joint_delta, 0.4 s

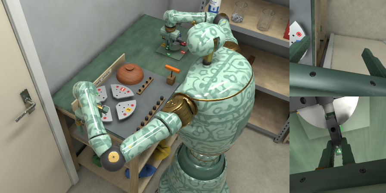R joints 96 65 -84 100 124 -111 -24, 504 -369 88, 0 0 -100, -100 -9 0, 16. L joints 64 75 -32 113 150 -149 94, 422 420 169, -1 0 -100, -1 100 0, 110. Torso joints 247. Base. Camera -203 908 1178, 38 -56 -74, -81 -59 2

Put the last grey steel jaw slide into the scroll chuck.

R498509504492500497484484 L499500501500500501499500 B500500500
